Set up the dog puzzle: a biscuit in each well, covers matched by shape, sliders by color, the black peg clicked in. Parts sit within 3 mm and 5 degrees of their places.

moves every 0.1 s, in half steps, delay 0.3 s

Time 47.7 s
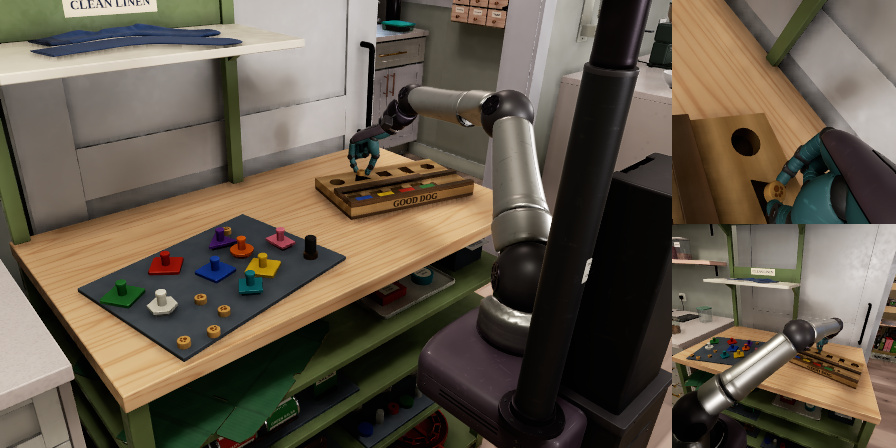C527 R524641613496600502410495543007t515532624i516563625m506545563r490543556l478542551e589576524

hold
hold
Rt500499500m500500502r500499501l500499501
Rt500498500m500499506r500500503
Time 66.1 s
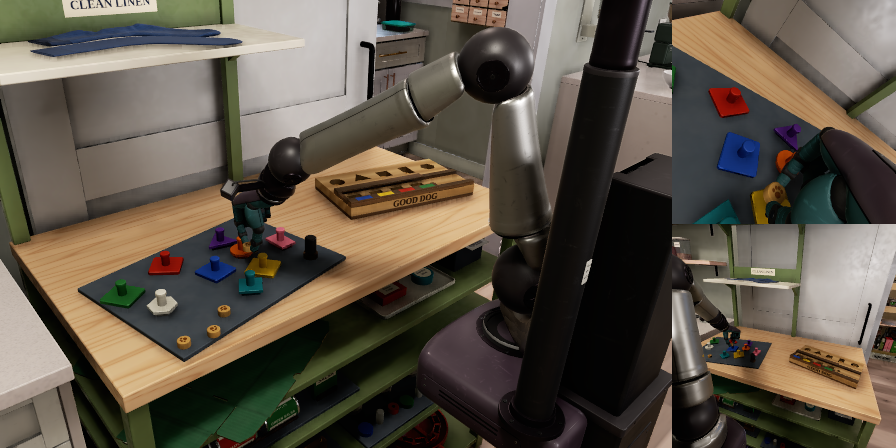C527 R467633498496600504440495580008t515530624i516561625m507545563r490543556l478542551e560538449

R606500613502548499500t501506498i501494498r500500501
R606498613502548499500t500504499i500495499m500499502r500499502l500499501
R606498615500548500500i500496499m500499503r500499502l501499502
R608498614500548500500t500508498i501492498
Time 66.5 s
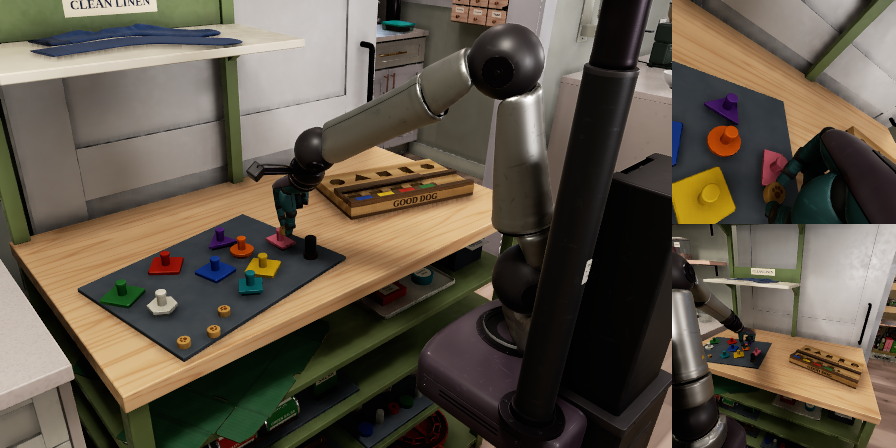C527 R483633516498600504462495593008t516530624i515561625m507545563r490543556l478542551e563537450

R608498614500548500500i501493498m500500501
R606500615502548499500t501507498
R606500615502548499500t501506499
R606498615502548499500
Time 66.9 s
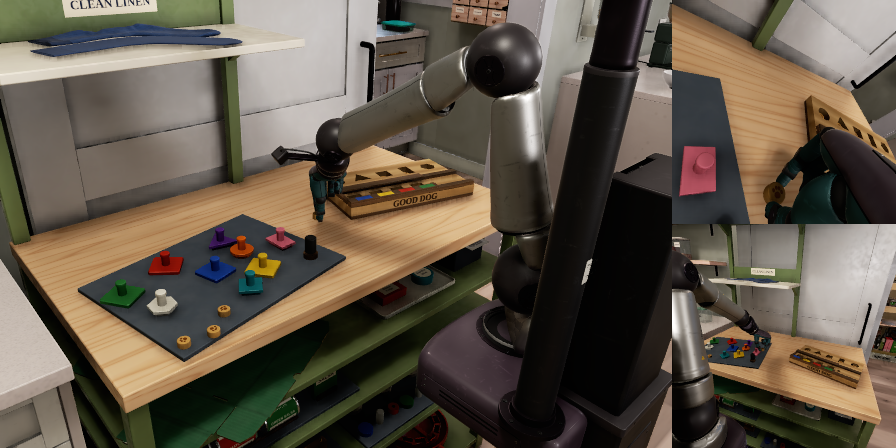C527 R500633533499600505488495599008t515530624i515562626m507544565r490542558l479541553e562537452

R606498613500548500500
R606498613500548500500
R606498613500548500500t500506499i501495499m500500501r500500501
R608498614502548499500t500505499i501496499r500499501
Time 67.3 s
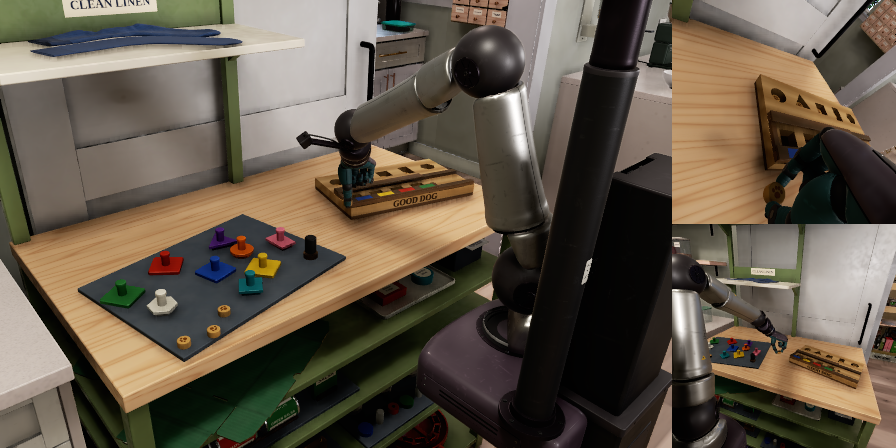C527 R516633551501600505513495599008t516529624i515561626m507544565r490542558l479541553e558539457

R608498614502548499500t500504499m500500502r500499502l500499501
R606498615502548499500t500503499i500496499m500500502l500499502
R606500613500544500500i500497499m500500503r500500502l500499502
R603502611500540500500t500502499r500500502l500500502
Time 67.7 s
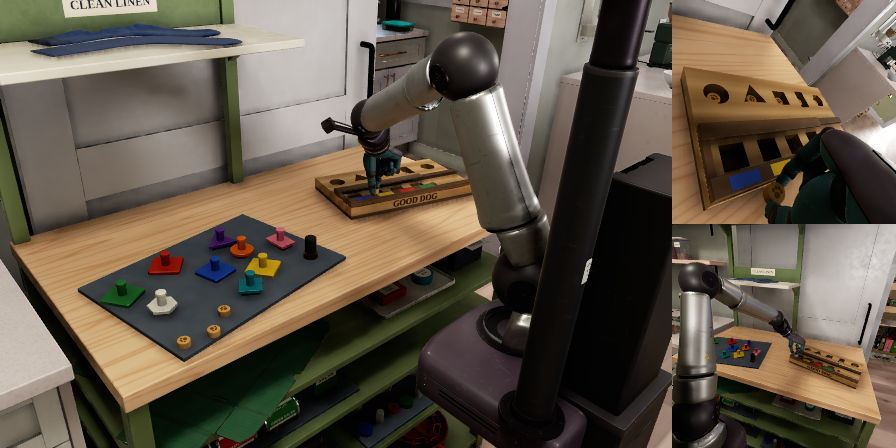C527 R532633569502600504539495592008t516530625i516562626m507544566r490542559l479541553e551542466

R599506604500532500500t500504499m499500502
R588510593502526499500t501507498i501494498
R566518570t501511497i502490497m500500498r499500498l501500498
R544524545t501512497i502488497m500500497l501501498
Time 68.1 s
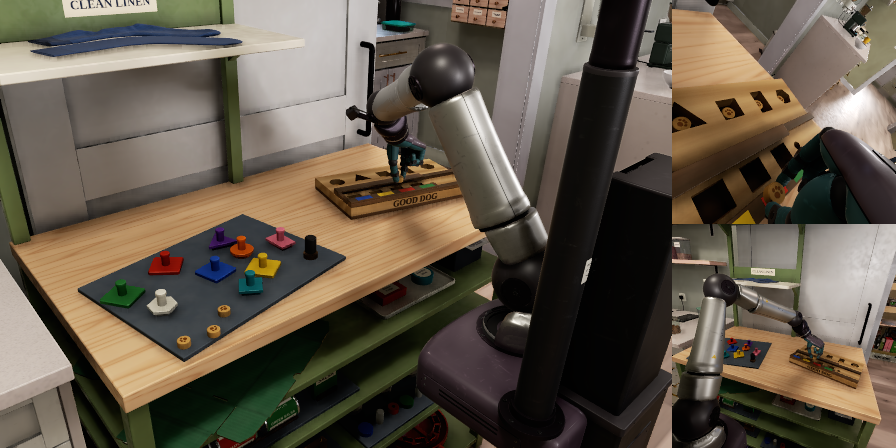C527 R549633587503600504560495580009t515529624i515562626m507544569r490541561l478540555e547549480

R523522522t501514496i502486496m500500497r500500497l501501498
Rm500500497r500501497l500501498
Rt501512497i502488496m500500497l500500498
Rt501509498i501491497r500501498l500500498
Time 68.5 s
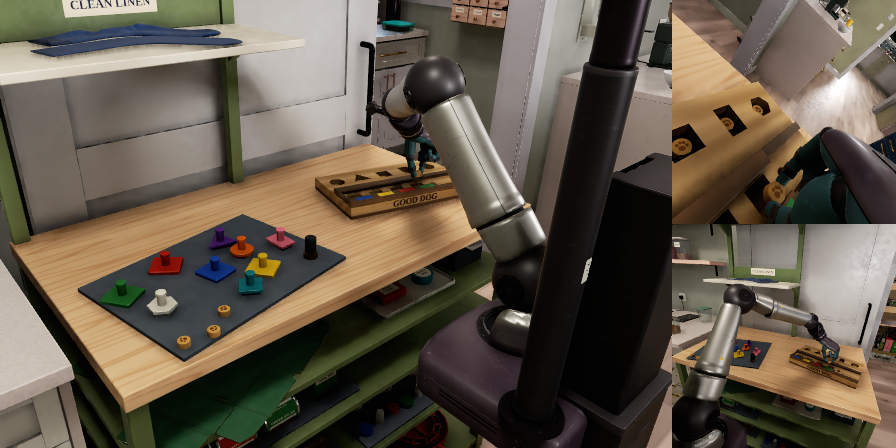C527 R560635600504600503568495573008t516530624i516561625m506544568r490541560l479540554e547556492

Rt501508498i501493498m500501498r500501498l500501498
Rt500507498i500494498m500501499r500501499l500501499
Rt500506499i500495499m500500501l500500501
Rr500499502
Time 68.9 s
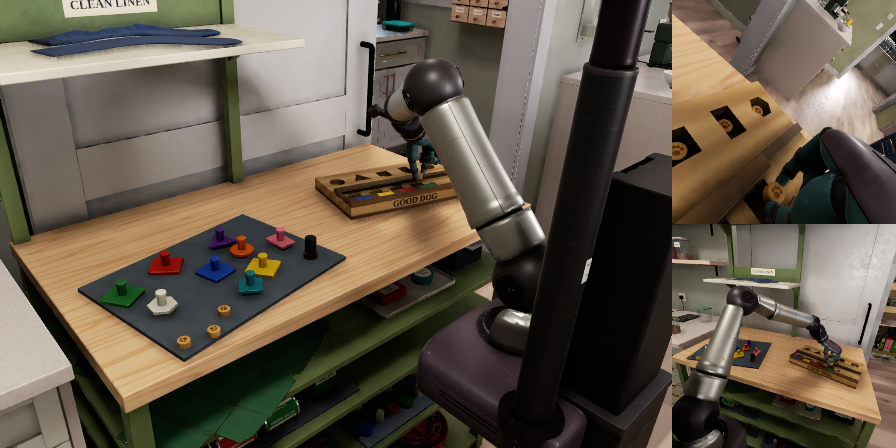C527 R561637601504600504569495573008t516530624i516561626m506544565r490542558l478541552e546557493

Rm500500502l501499502
Rt501505499m500500502r500499502
Rt501504499i501495498m500500502r500500502l501499502
R499498498t500503499i500496499m500499503r500499502
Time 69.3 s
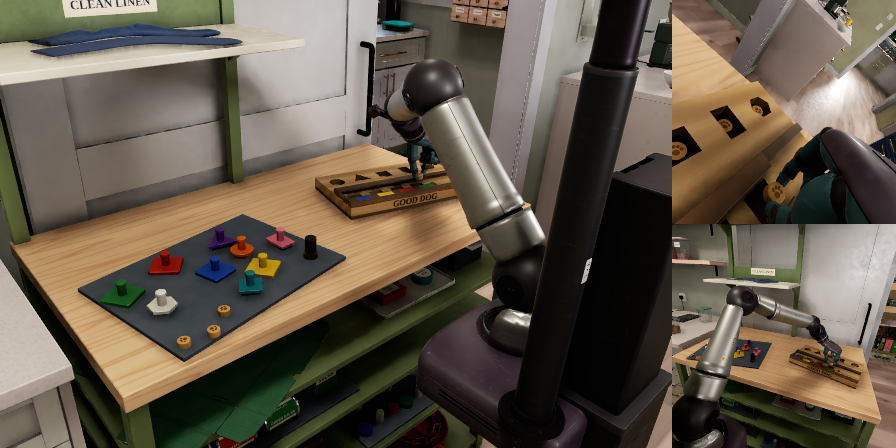C527 R561637601504600504569494573008t515530624i515562626m506544564r490543557l478541552e546557493

Rt500502499i501497499m500499503r500499502l500499502
Rt500504499m500500503r500499502
R501500498t500505499i501495499
Rt500508498i500492498m500501500r500501500
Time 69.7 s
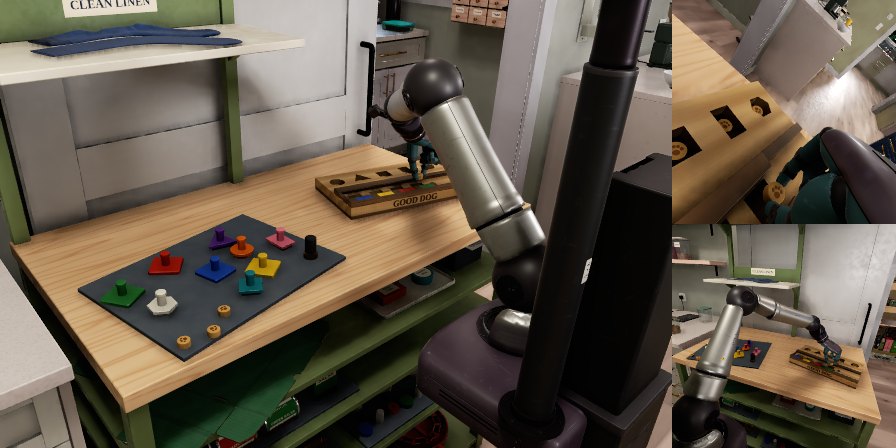C527 R561637601504600504569494573009t516529624i515562626m507544567r490542560l479540554e546557493

R501506498t501510498i501490497m500500497r500501498l501501498
R503514497t500508498i501491497r500500497
R503524497t500507499i501493498m500500497r500500497l500501498
R503526497t501506499i501495499r499501498
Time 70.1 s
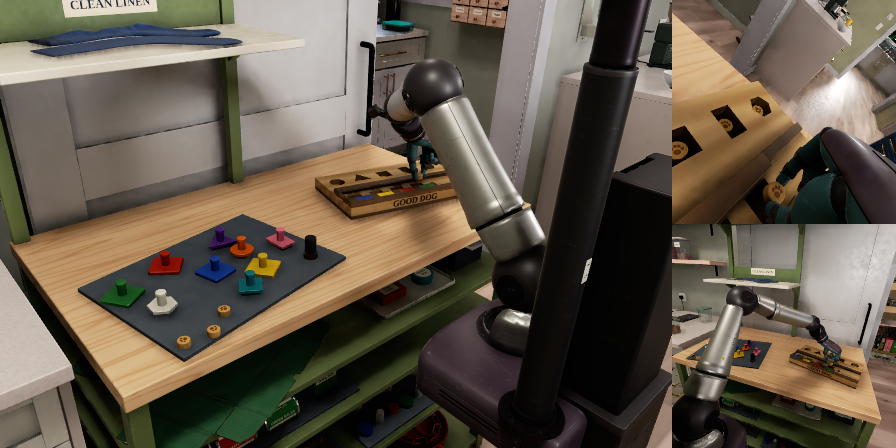C527 R561637601504600504569494573008t516530624i515562626m507544569r490541561l478540555e546557493

R501522498t500503499i500497499r500501500
R501514498t500500499i500499500m500500501r500500501l500500501
R501508498t500498500i500502500
Rt500497500i500504500
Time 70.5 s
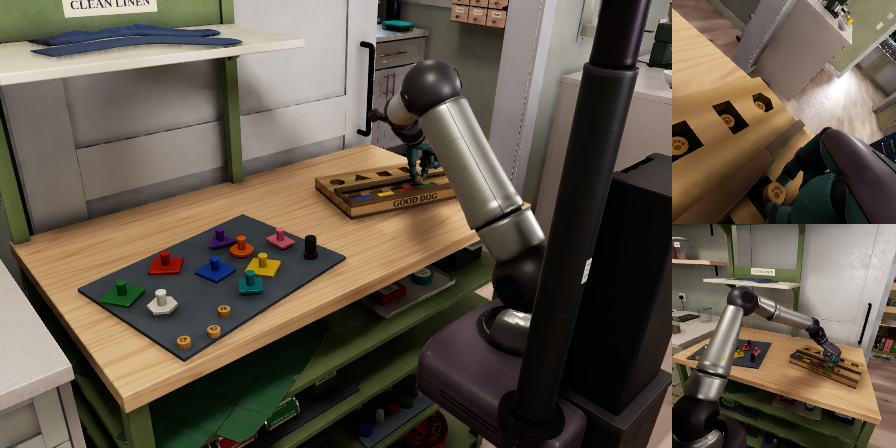C527 R561640601504600504569494573008t515529625i515561625m507544566r490541558l479541553e546557494

hold
Rt500499500i499503500m500500502r500499501l501499501
Rm500499503r500498503l500500502
Ri500501500m500498504r500499505l500500503
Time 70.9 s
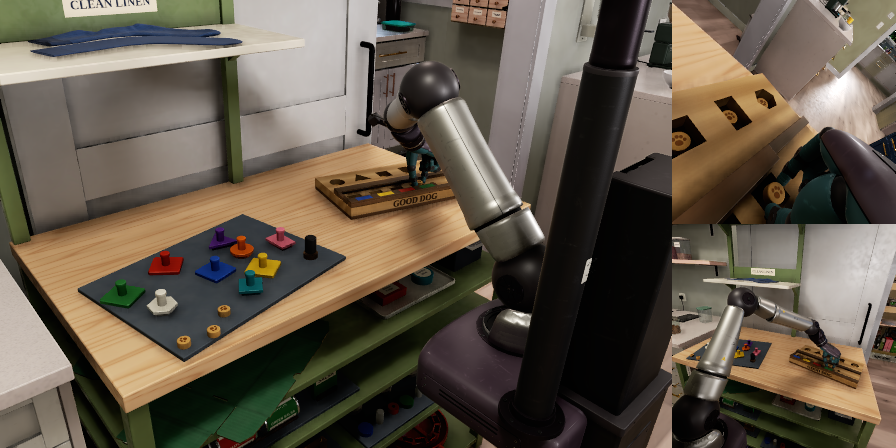C527 R561642601504600504569494573011t515528624i515563626m507544567r490542559l478541554e545558494

Rm500499504
R502490499t500498500i500503500r500501503
R502472499r500500502l500500501
R492454486m499501502l500500501
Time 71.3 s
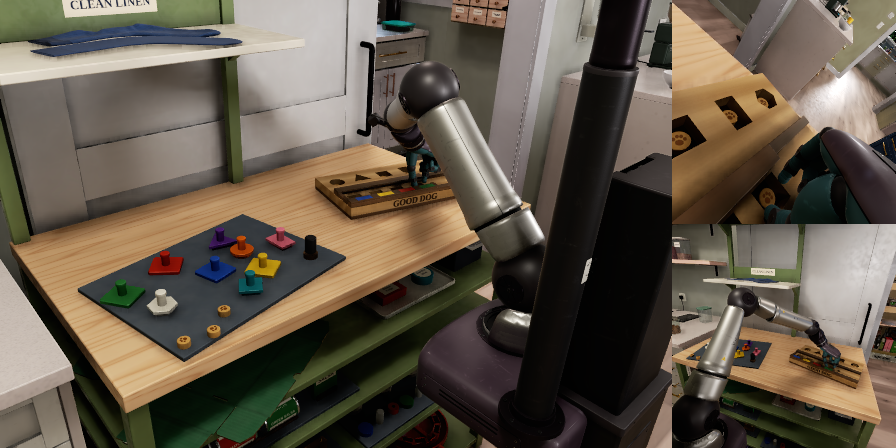C527 R561642601504600504569494573014t515526624i515567626m507543570r490540562l478540556e545558494

R475442464
R452444435500496500500l501499502
R431458408498494501500
R418474391498490501500m500500501e502454408
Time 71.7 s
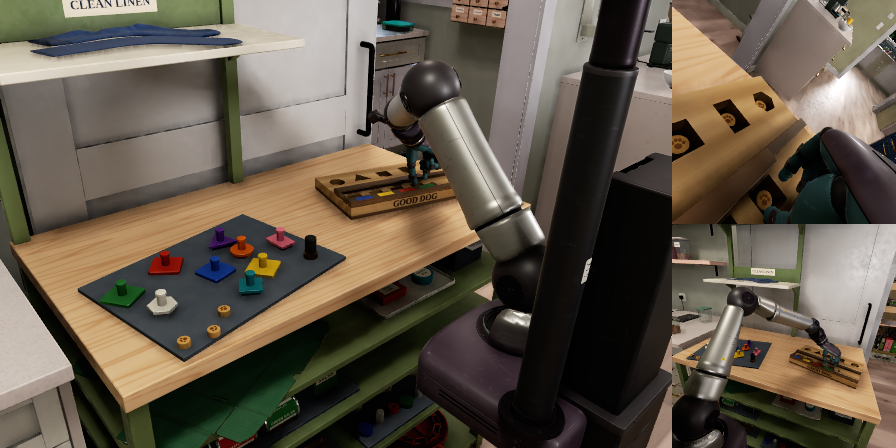C527 R561639600504600504569494573017t515525624i515569626m507543573r490540566l478540558e546557493

R413488380498488501500
R410496376500486500500
R410500376500486500500
R410500376500486500500
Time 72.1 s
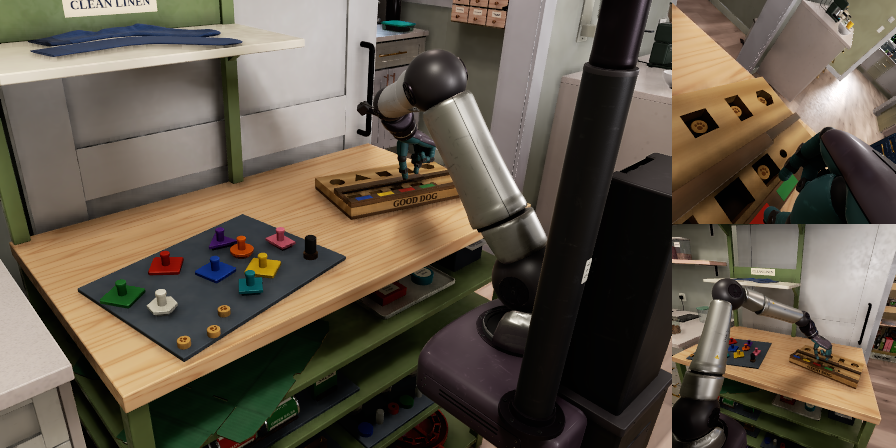C527 R552632589503600504567495574017t515524624i515570626m506543574r490540566l479539560e545551482

R410500376500486500500
R410500376498486501500
R410500376498486501500
R410498378498486501500
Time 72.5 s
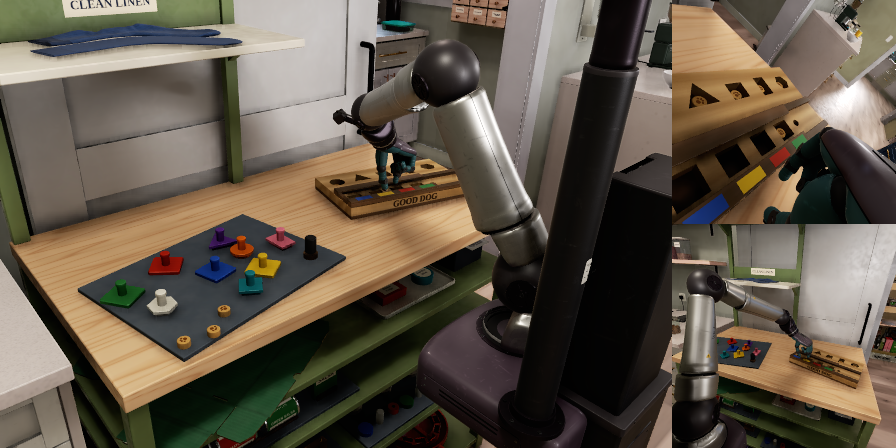C527 R538632570503600505561494579017t515524624i515570626m506543574r490540566l479539560e547545467

R410498378500486500500
R410500378500484500500
R410500376500484500500
R412500376498486501500
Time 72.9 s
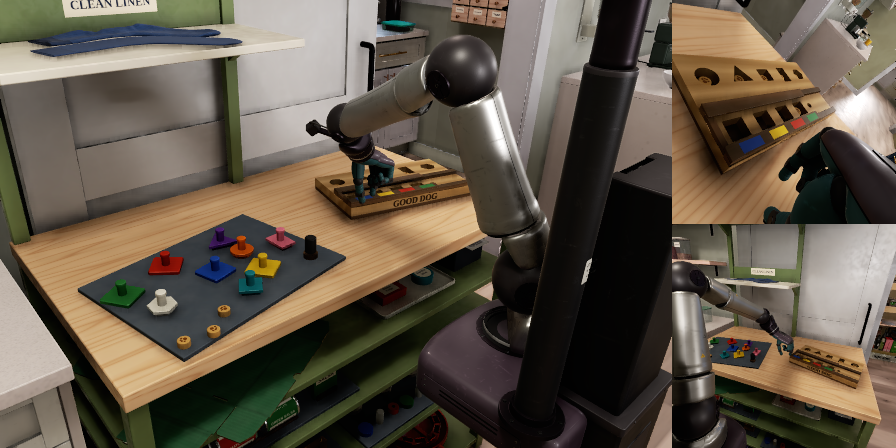C527 R523632550503600505555495584017t515524624i515570626m506543574r490540566l479539560e550541456

R412498376498486501500
R410498376498486501500
R410498378498486501500
R410500378498486501500
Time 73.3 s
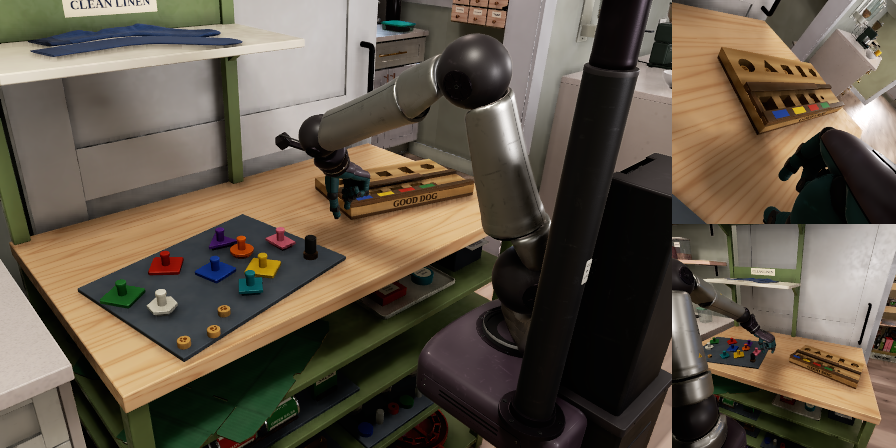C527 R508632531503600505548494588017t515524624i515570626m506543574r490540566l479539560e552540449

R412500378500486500500
R410500376500484500500
R410498376500484500500
R410498376498486501500
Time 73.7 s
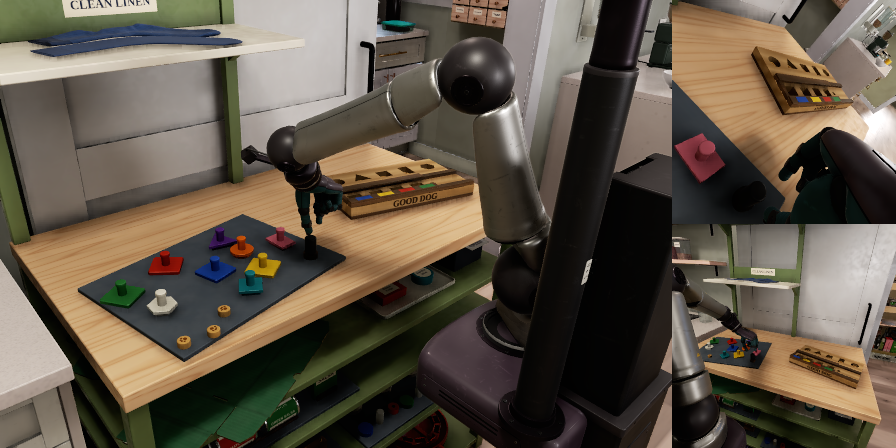C527 R494632512502600505541495591017t515524624i515570626m506543574r490540566l479539560e552541444

R410498376498486501500
R412502376498486501500
R412506378500486500500
R416518385501488502500
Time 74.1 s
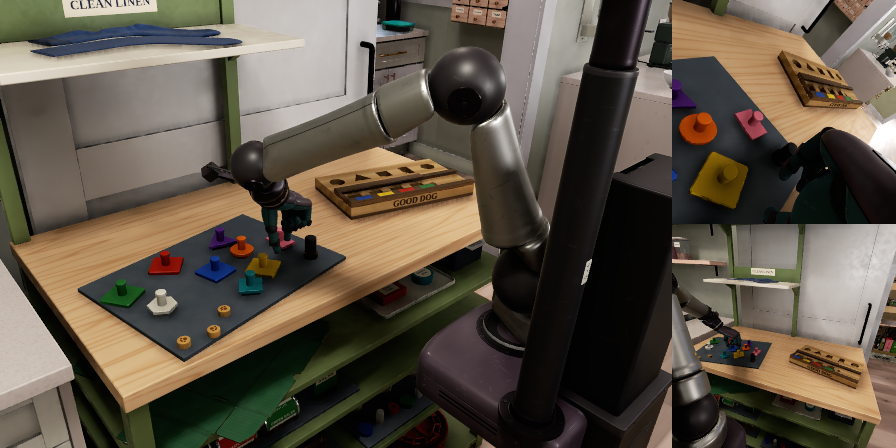C527 R479632493502600505533494594017t515524624i515570626m506543574r490540566l479539560e547543438

R427534400501490502500
R447546424
R467552451498496501500
R484542475
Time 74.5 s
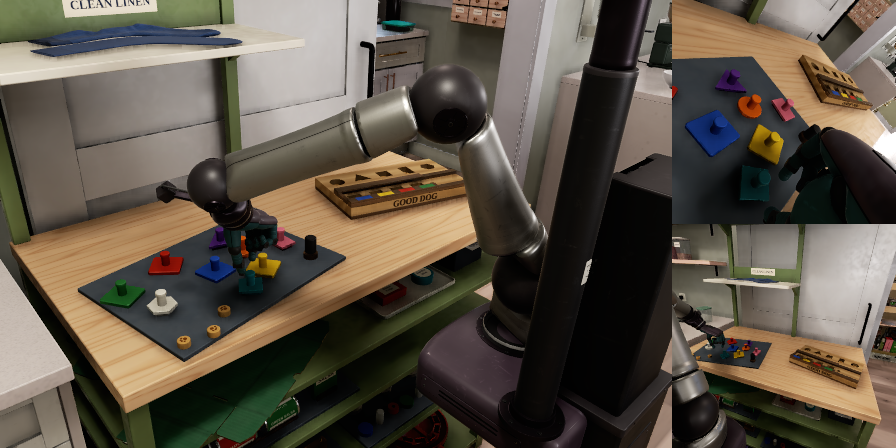C527 R467632477502600505527495596017t515524624i515570626m506543574r490540566l479539560e540548432

R495526491
hold
hold
hold
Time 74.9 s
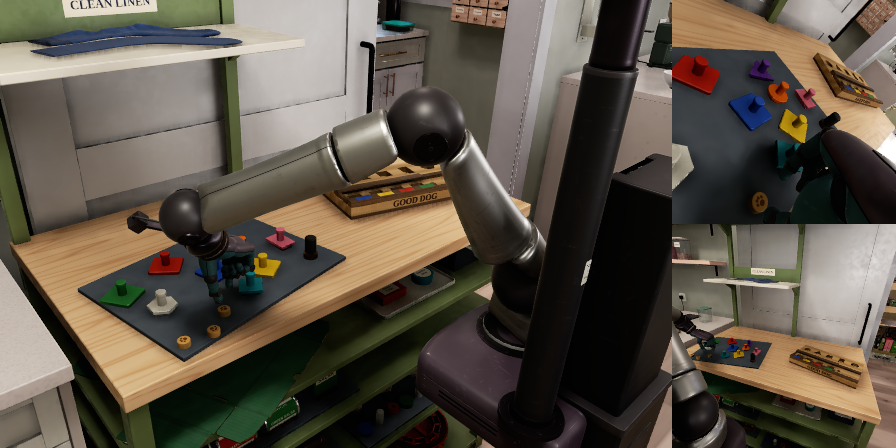C527 R457640464501600505524495597017t515524624i515570626m506543574r490540566l479539560e534553428

hold
hold
hold
R505498503
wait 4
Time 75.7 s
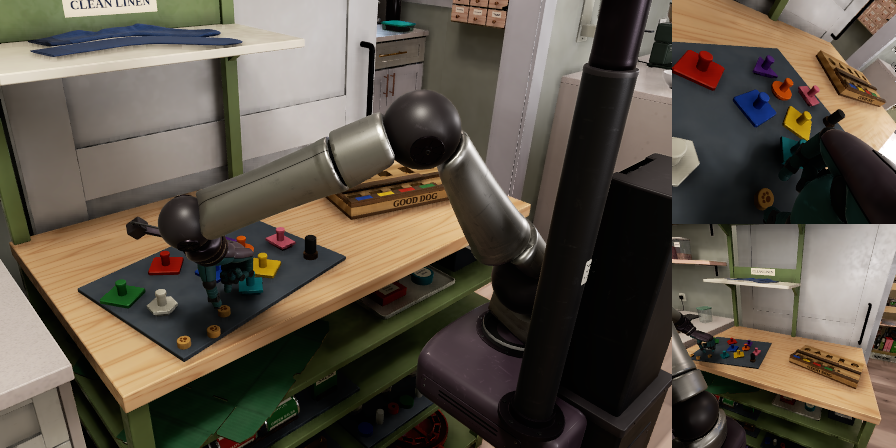C527 R457642464501600505524495597017t515524624i515570626m506543574r490540566l479539560e533554428

R504510499
R504522499
R504532499
R502534499
R502530499
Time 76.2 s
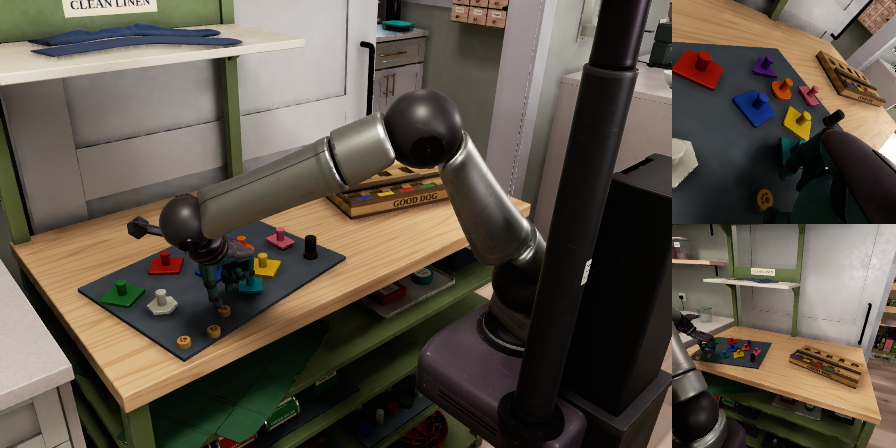C527 R457642464501600505524495597017t515524624i515570626m506543574r490540566l479539560e533554428

R502522499t500505500i500493500
R502514499
Ri500493499
Rt499500500
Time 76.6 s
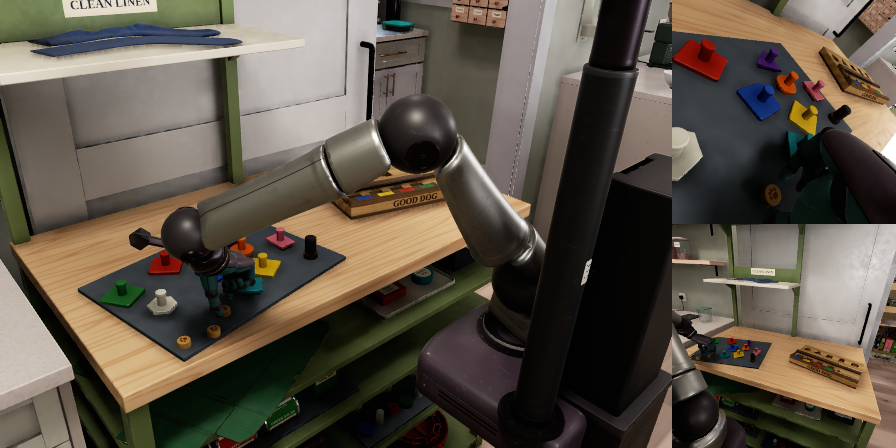C527 R458647464501600505524495597017t515524624i515570626m506543574r490540566l479539560e531555427

Rt500506499i501491498m500500499r500500499l500500499
R504500501t501515495i502485495m500500497r500500497l500500497
Rt502517495i503484495
Rm500500497r500500497l501500497
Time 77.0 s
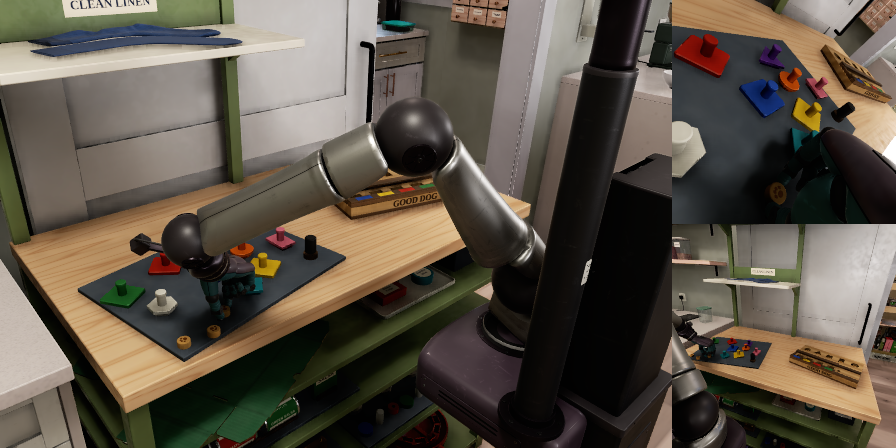C527 R457649464501600505524495597010t515528624i515563625m506543574r490540566l479539560e531556427

Rt502514496i502486496m500500497r500500497
Rt502513496i502487496m500500497r500500497l501501498
R502500499t501512497i501489496m500500497r500500497l500500498
Rt501510498i501491497m500500497r500500497l500500498
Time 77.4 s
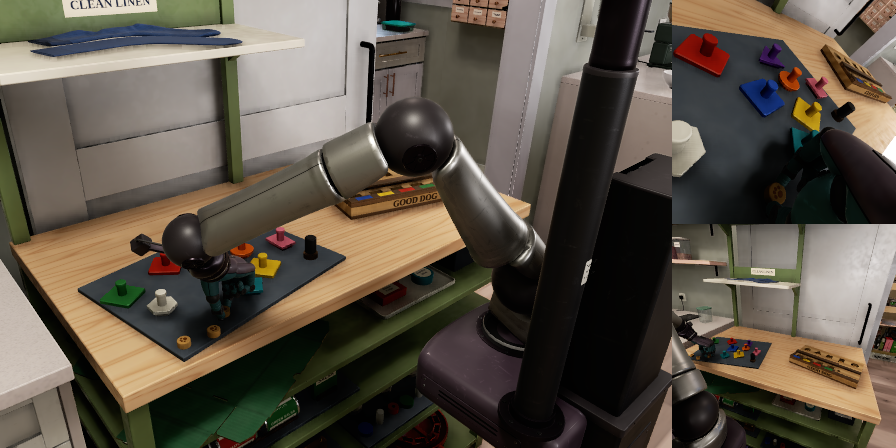C527 R458649464501600505524495597007t515530624i516561625m506543572r490540563l479539557e531556427

Rt501508498i501492498m500500497l500500498
Rm500500497r499501498l500501498
R502502499t501509498m500500497
Rt501508498i501493498m500501498l500501499
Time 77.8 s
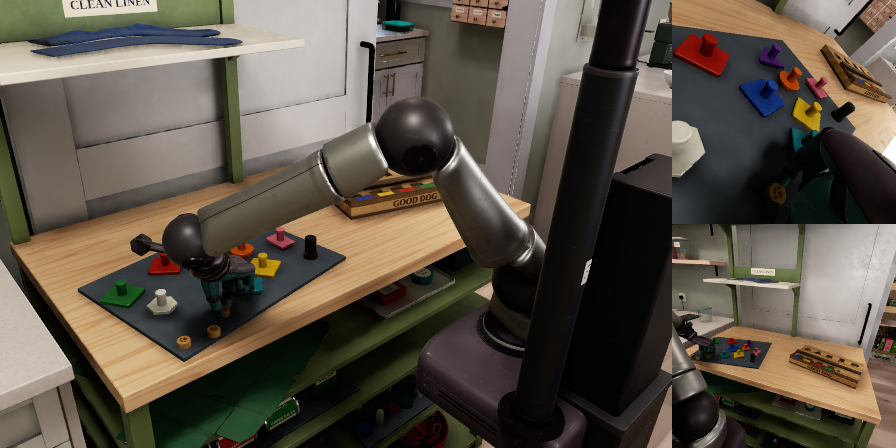C527 R458649464501600505524495597008t515530624i516561625m506544568r491540560l479540554e531556427

Rt501506499i500494498r500502499
Rt501505499i500495498m500501501r500502500
Rt501504499i500496499m500500502r500501501l500500501
Rt502505499i501495499r500500502
Rt502509498i502491498r500500501
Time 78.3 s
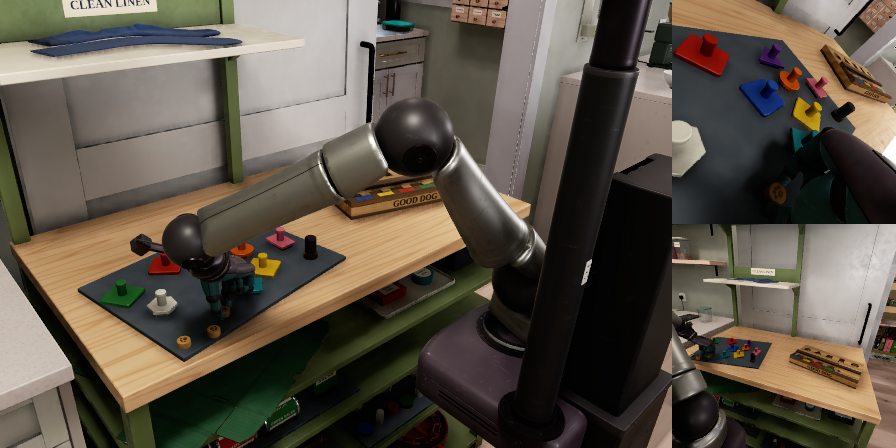C527 R458649464501600505524495597009t515530624i515562625m506545564r490542557l478541552e531556427

R502492499i502490497m500500499r500501499
R502476501i501490497l500500499
R507450508500502500500t501508498i501491497m500501498r500501498
R517424522501504502500i501492498
R534414546501508502500t501507498i501493498
R555424576500510500500
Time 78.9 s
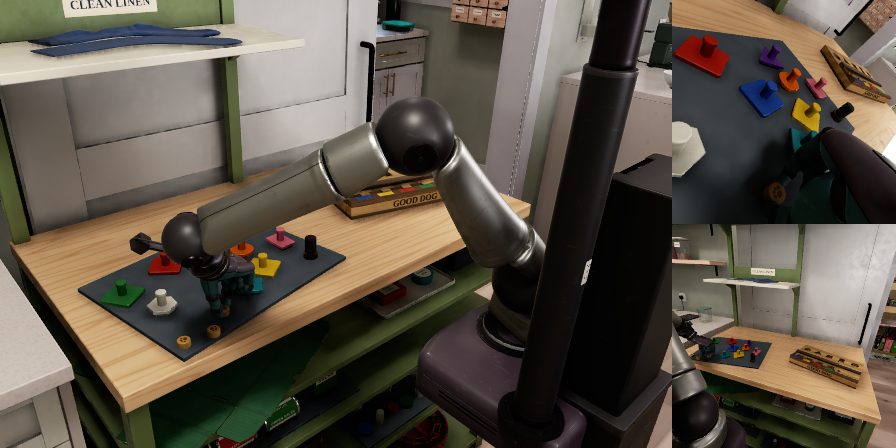C527 R458648464501600505524495597008t516530624i516561625m506544564r490543557l478541552e531556427

R571446600500512500500m500499501r500500501l501500500
R582468616500514500500
R588486622500514500500t500508498
R588494624500516500500i501492498
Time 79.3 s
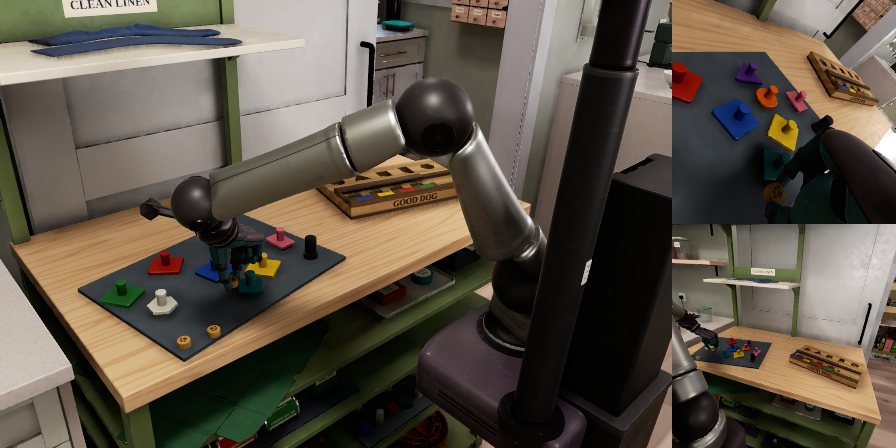C527 R461637470501600505527495596009t516530624i516561626m506545563r490543556l478541552e537551430

R590498624500516500500t500509498r500500499
R590498624502516499500m500501499
R590498624502514499500t501507499
R589498626502514499500i501493498
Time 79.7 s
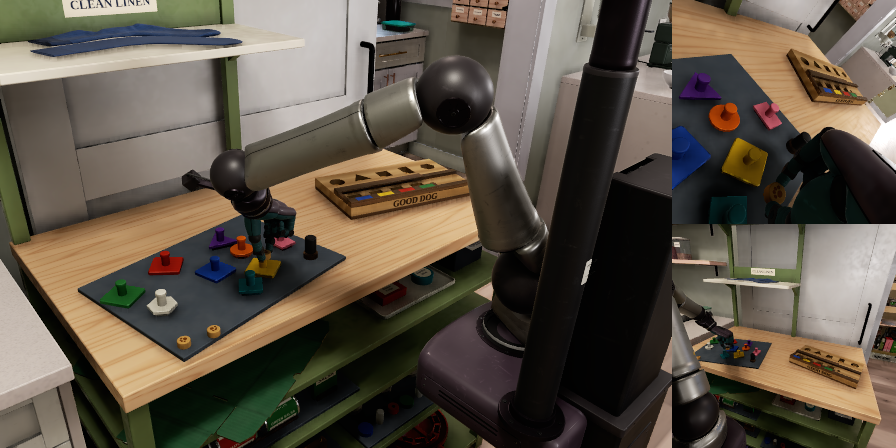C527 R474633488501600504534495594008t516530624i516561626m506544564r490543557l479541552e544545437

R589498626500514500500t501506499m500499501r500500501l500500501
R591498626500516500500t501504499i501496499m500499502r500499502
R590498624500516500500i500497499m500499503r500499503l500499502
R591498626500516500500t500503499m500500504r500499503l501499503
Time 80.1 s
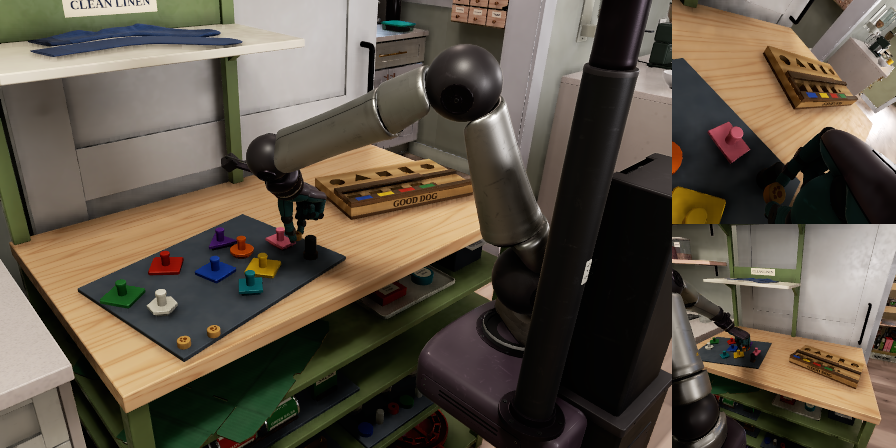C527 R487633508502600505541495591009t516529625i515561626m507545563r490543557l479541552e548542442

R588498624500514500500t500502499i500497499m500500504r500499503
R591500626502514499500t500504499m500500503l500500502
R590498624502514499500t500507498i501493498l500500501
R591498626502516501500t501511497i502490497m500500498r499500498l500500499
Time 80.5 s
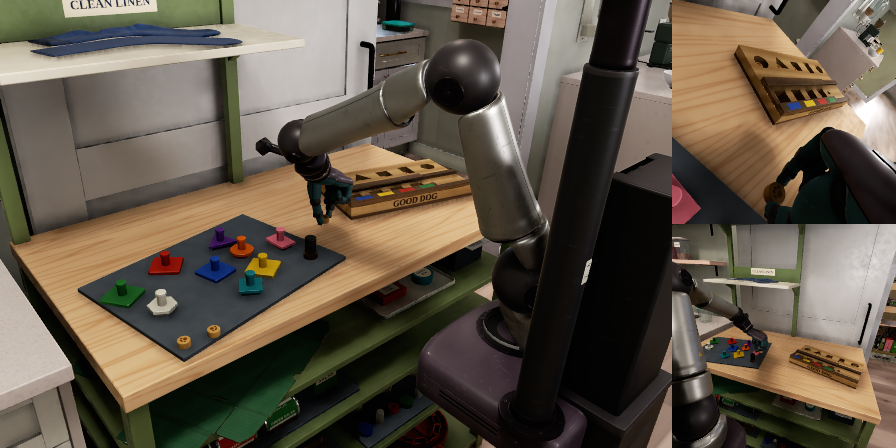C527 R503633530502600504550495587009t516529624i515562626m507544567r490542560l479540554e549542448

R591498626501516502500t501512497i502489497m500500497l500501498
R591500626500516500500t501512497i502488497m500500497r500500497
R589498626500516500500t501512497m500500497r500501497l501501498
R589498626502514499500t501511497m500500497l500501498
